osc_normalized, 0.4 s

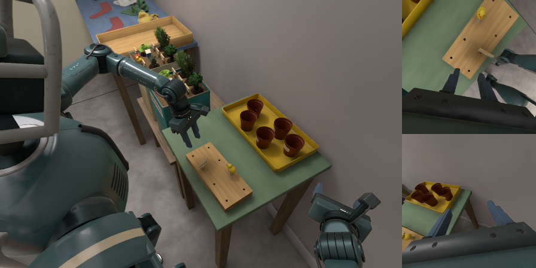R 557 -342 204, 81 30 -50, 34 -94 -2, 82. L 417 108 127, 7 -26 -96, -95 -33 1, 42. Base. Camera 136 -352 770, 37 54 -75, 79 -61 -5

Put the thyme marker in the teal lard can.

[0.000, 0.000, 0.000, 0.000, 0.000, 0.000, -0.48, -0.083, -0.403, -0.021, -0.019, -0.024, -0.384, 0.23, 0.000, 0.000, 0.000]
